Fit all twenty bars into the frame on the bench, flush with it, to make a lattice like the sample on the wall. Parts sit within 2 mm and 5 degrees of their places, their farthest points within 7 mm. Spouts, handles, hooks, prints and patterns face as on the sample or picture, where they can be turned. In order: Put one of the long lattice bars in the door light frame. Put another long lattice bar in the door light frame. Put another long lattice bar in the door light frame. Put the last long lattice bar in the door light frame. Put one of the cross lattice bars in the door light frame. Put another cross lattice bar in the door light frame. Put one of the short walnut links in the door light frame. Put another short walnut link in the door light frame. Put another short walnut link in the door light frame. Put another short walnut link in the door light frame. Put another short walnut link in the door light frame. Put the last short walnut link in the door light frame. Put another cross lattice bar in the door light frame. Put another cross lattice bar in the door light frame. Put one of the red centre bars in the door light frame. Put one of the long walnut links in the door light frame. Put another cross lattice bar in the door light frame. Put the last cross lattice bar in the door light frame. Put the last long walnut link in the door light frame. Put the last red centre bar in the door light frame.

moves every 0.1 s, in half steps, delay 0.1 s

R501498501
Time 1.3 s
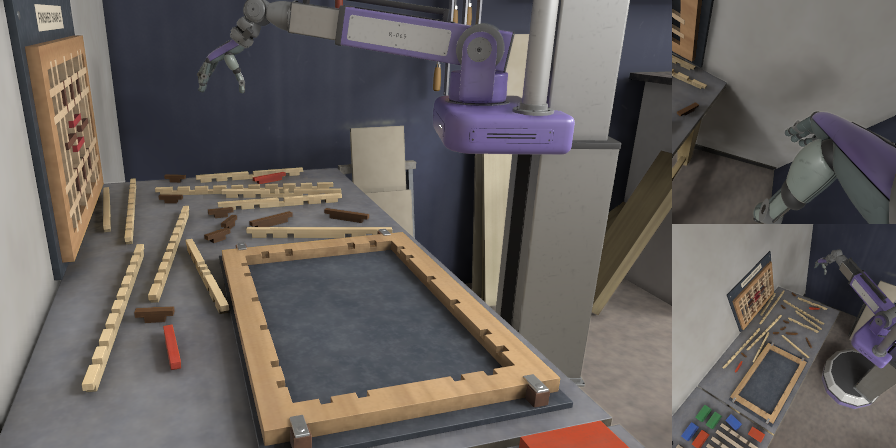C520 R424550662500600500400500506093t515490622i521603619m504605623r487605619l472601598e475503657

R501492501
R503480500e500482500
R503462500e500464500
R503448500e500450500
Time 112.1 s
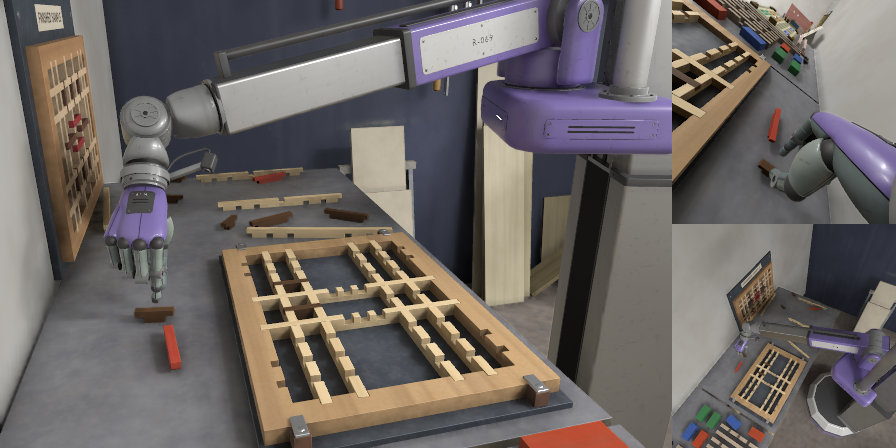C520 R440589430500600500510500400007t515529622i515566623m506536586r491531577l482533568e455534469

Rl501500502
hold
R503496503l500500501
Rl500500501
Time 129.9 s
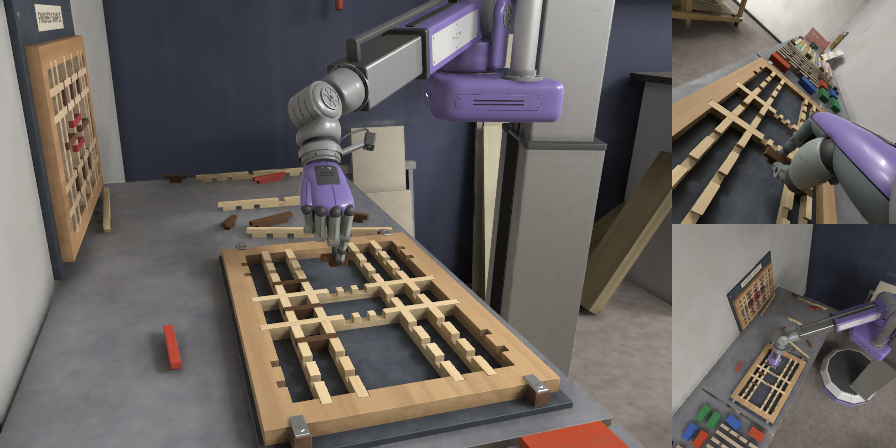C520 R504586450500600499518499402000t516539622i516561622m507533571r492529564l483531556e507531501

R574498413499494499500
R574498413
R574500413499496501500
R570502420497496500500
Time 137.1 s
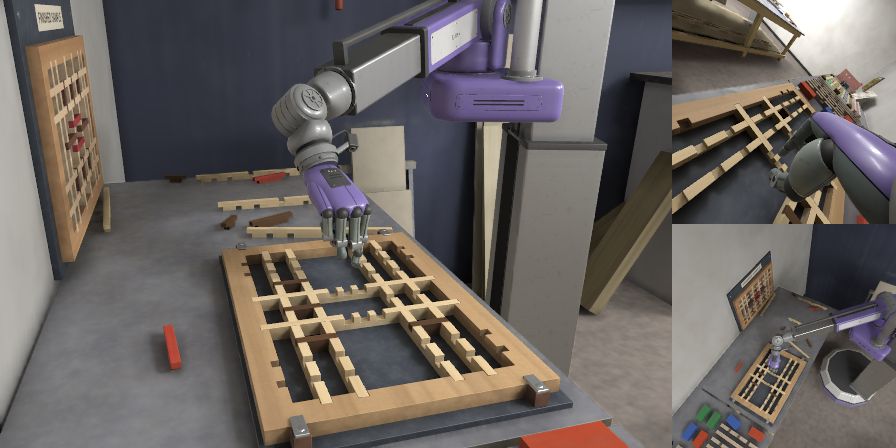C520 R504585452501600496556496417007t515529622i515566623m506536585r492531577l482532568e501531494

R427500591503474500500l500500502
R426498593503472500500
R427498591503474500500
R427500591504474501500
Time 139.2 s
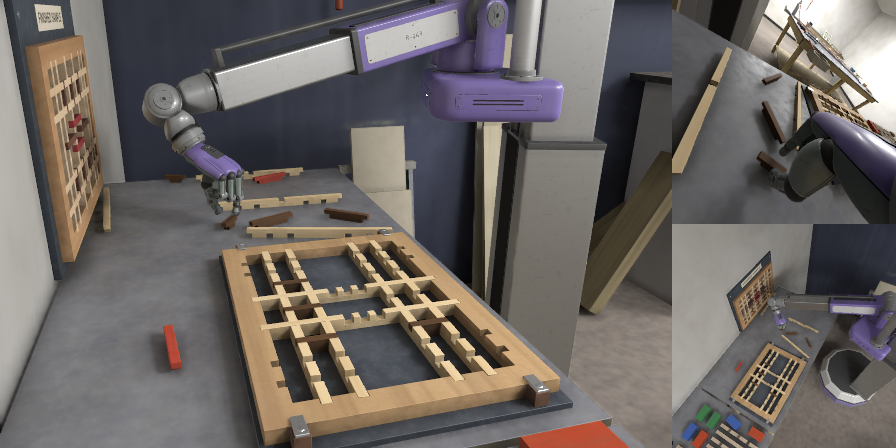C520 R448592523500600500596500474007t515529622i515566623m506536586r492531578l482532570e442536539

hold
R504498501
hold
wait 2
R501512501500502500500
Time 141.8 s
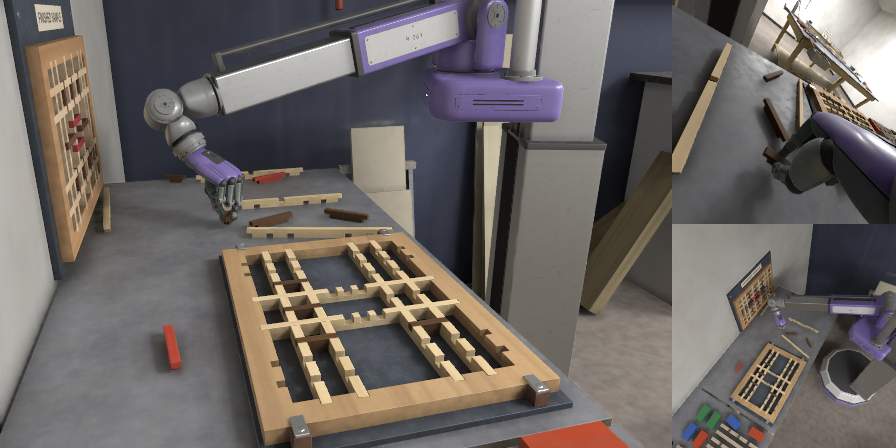C520 R448593523500600500596500473000t515539622i516560622m506533579r492529569l484530560e442538539

R549456450500518500500m500499496r500499496l500500498
R565472432500524500500m501499496r500500496
R573486423500528500500m501499496l500501499
R576494420500528500500
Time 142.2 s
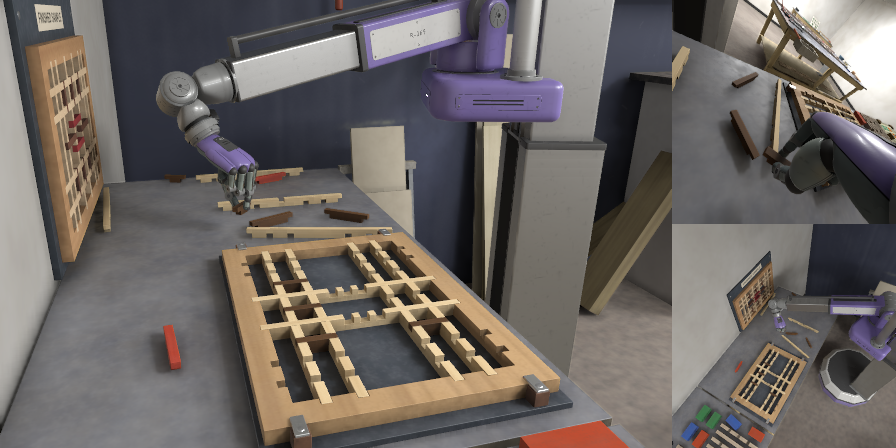C520 R458586512500600501592500460000t515539622i516561622m507532574r492528566l483530557e450531534

R576496420499528499500m500500497r500501498
R574498422499528499500
R576498420499530499500
R577500419497530500500
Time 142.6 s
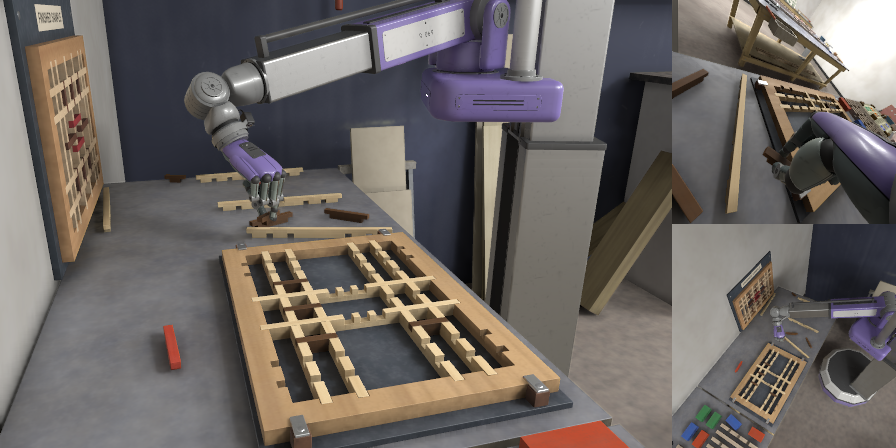C520 R471585498500600501584500445000t515539622i516561622m507532571r492529564l483531557e465530525

R576500420497530500500
R576498420499528499500
R576498420500528500500
R577500419500528500500
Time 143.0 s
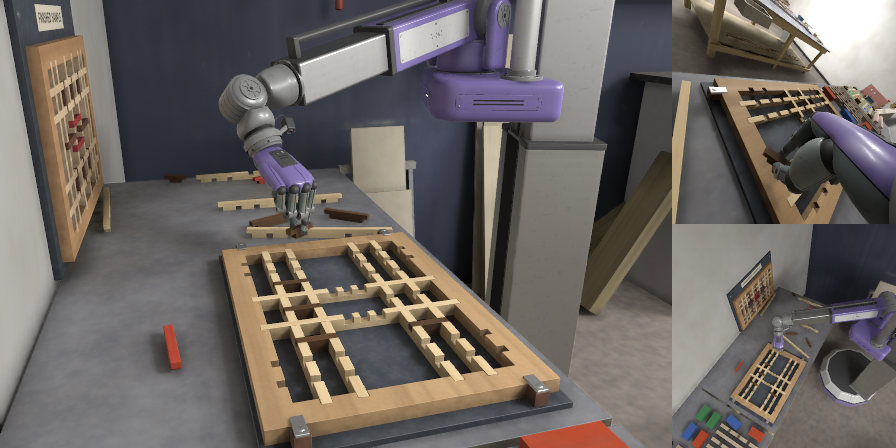C520 R486585482501600501571500430000t515539622i516561622m507532571r492529564l483531557e480530516

R576500420497530500500
R576498420497530500500
R576498420497530500500
R577500419497528500500
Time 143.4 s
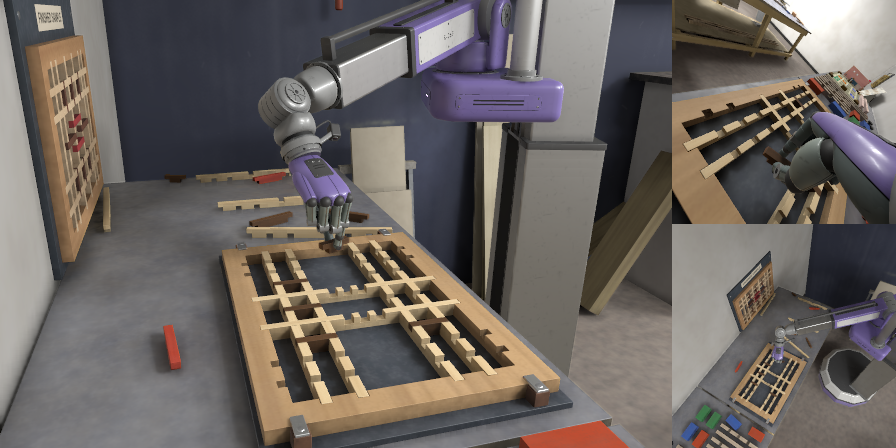C520 R502585463501600501554500416000t515539622i516561622m507532571r492529564l483531557e496530506

R576502420497528500500
R576502417500530500500
R570502423500528500500
R562504432497524500500
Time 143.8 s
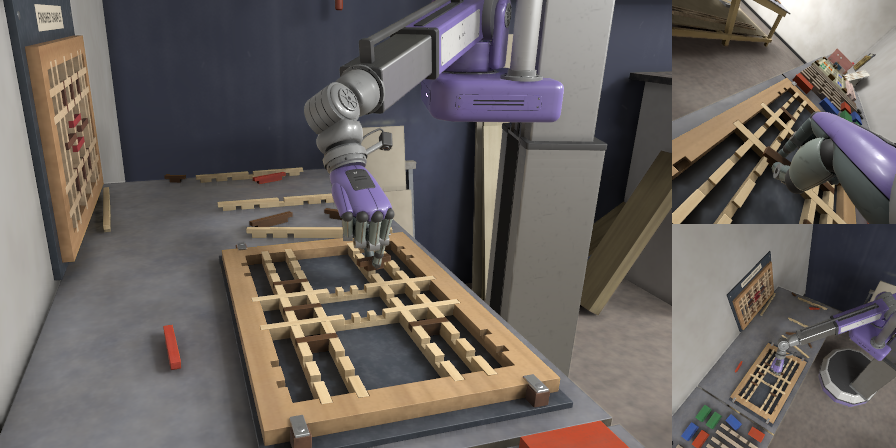C520 R517586447501600501536501407000t515539622i516561622m507532571r492529564l483531557e512531495

R546508450497518500500
R531514469497512500500
R518514484
R506508494500502500500
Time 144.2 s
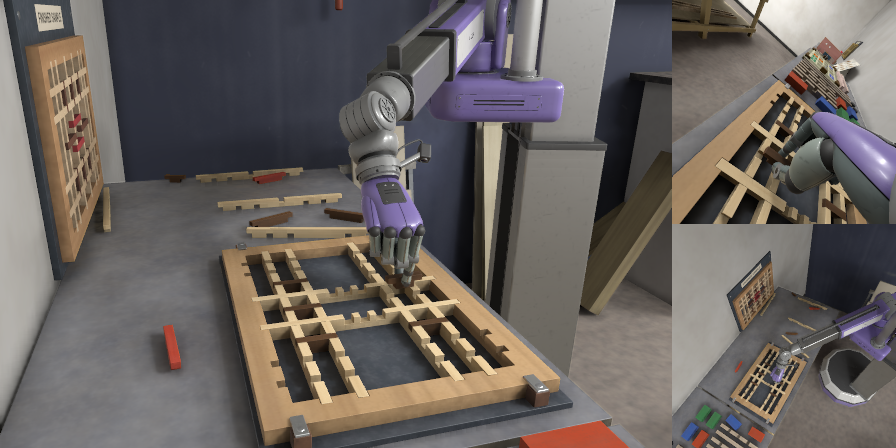C520 R525588437502600500526500403000t515539622i516561622m507532571r492529564l483531557e523532486

R501500501500502500500
R500498503
hold
hold
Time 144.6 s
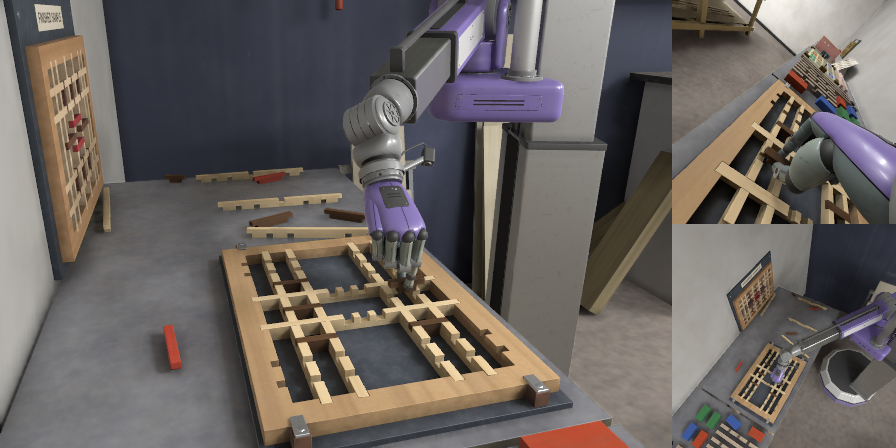C520 R526589437501600500525500403000t515539622i516561622m507532571r492529564l483531557e524533486

hold
R499498501
hold
R499498501
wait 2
R500502503500502503500
R500506503499506504500
R500510503
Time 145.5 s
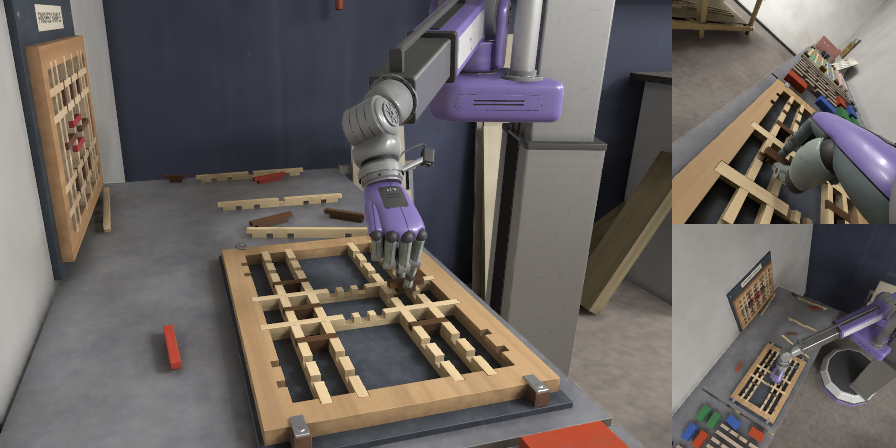C520 R525589437501600500524500403000t515539622i516561622m507532571r492529564l483531557e524534486

R500512503
R500514503
R500514503
hold
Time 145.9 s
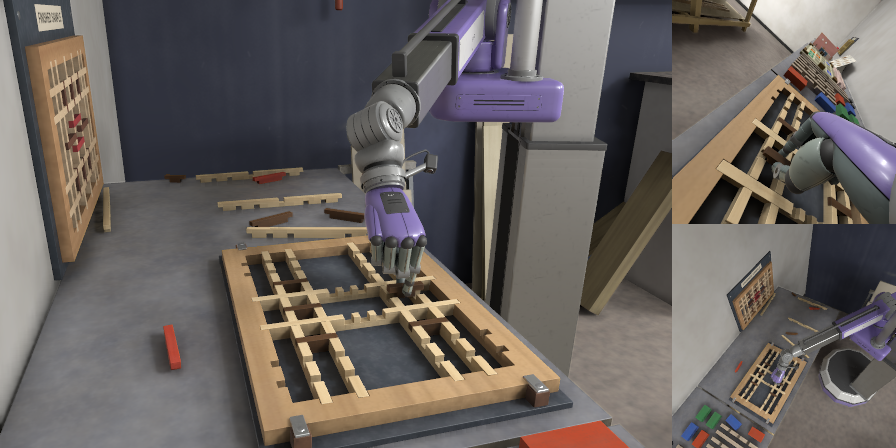C520 R525592437500600500522500402000t515539622i516561622m507532571r492529564l483531557e526536487

hold
hold
R499506501500498500500t503523489i504477492m500500501l501500502
Rt505534480i507465484
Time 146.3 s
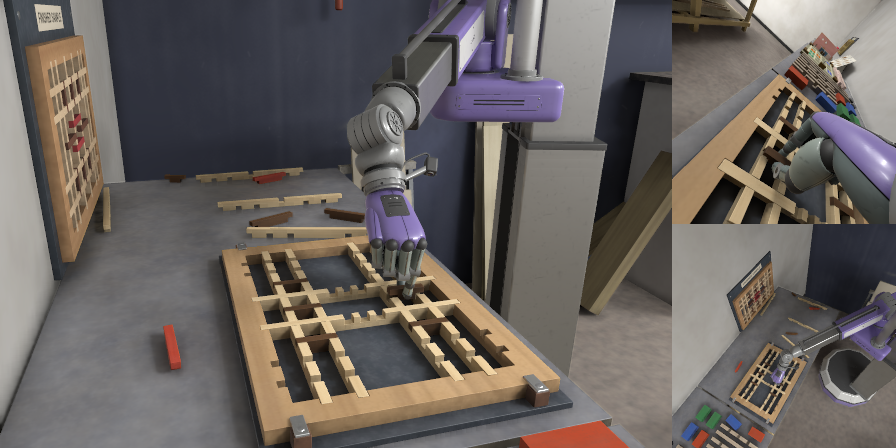C520 R526592437500600499522499402000t515539622i516561622m507532571r492529564l483531557e526536487

R499510501499500501500t505535478i507464482l501500501
R500512503499504501500t506535479i507464482m500500499
R500512500500504500500r499500498
R499510499
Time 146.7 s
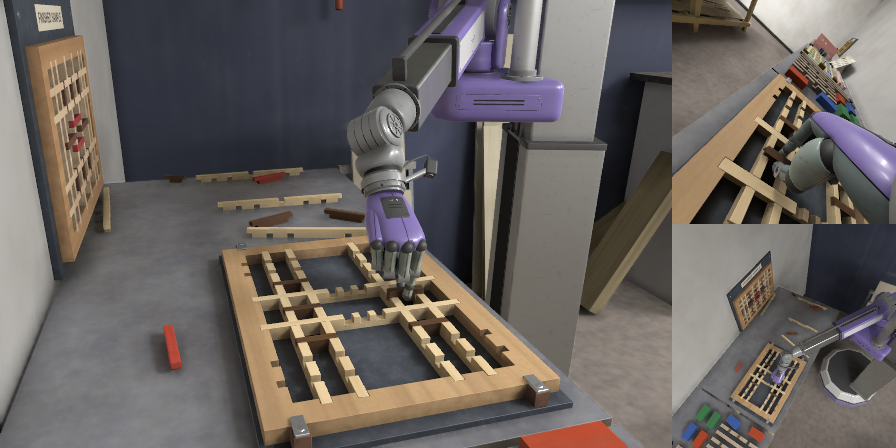C520 R526593437499600499522499402000t515540621i516560622m507532571r492529565l483531557e526537487

R500510500500494500500
R500510503500490500500
R497516503500494500500
R497518503500500500500
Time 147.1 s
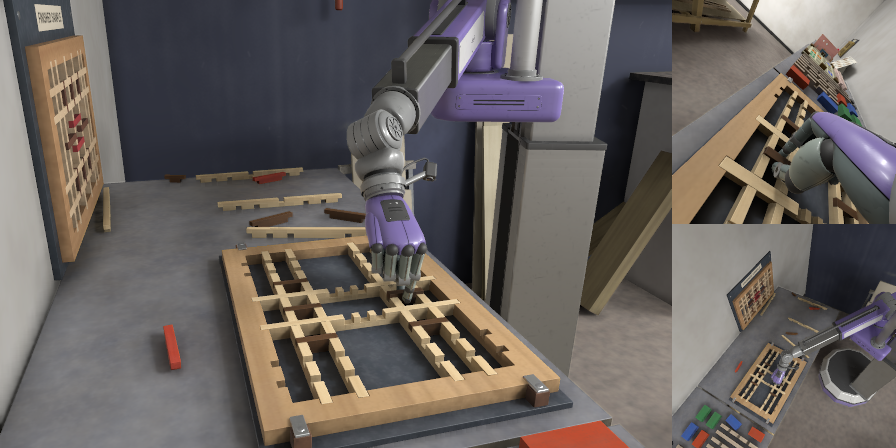C520 R526594437499600499523499403000t515539622i516559622m507532570r492529565l483531557e525538487

R500516503
hold
hold
R499506501t504528485i505473489
R499500501t501510496i501490497r500500499l501500500
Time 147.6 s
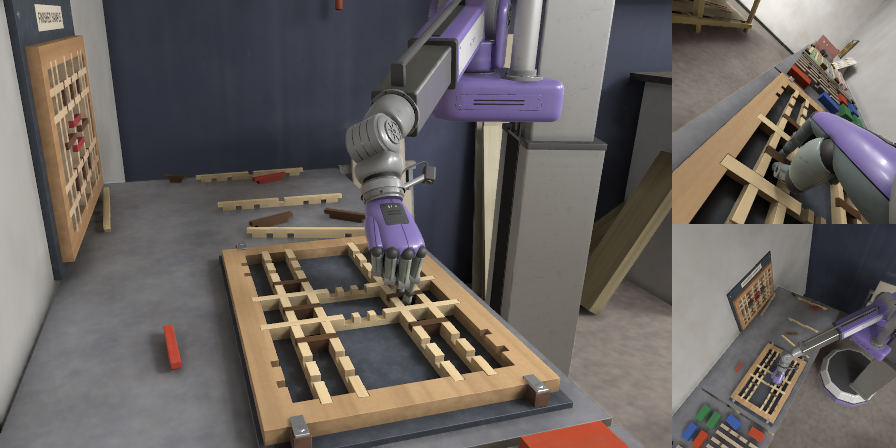C520 R526595437499600498524498403000t515539622i516559622m507532570r492529564l483531557e525539487

Rt500499500i500501500r500500501l501500500
R500498503t500500499r499500500l500500501
Rt500501500r500500499l500500501
R500494503t500501500r500500499
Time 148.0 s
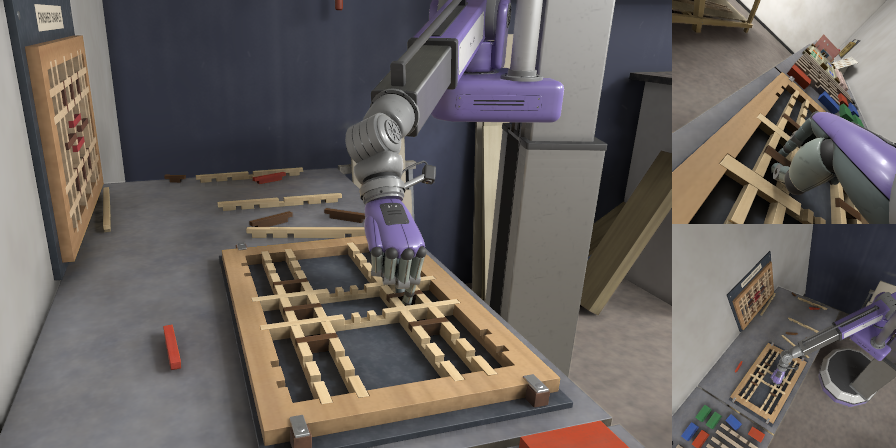C520 R525595437499600499524499403000t515537622i516562622m507532570r492529565l483531557e525539487

R499476501t500498500i500501500
R494456509t500496499i499503500
R476450533500502500500t500496499i499504500
R458460560500504500500t500493500i499505501m500501504r500500503l500499504
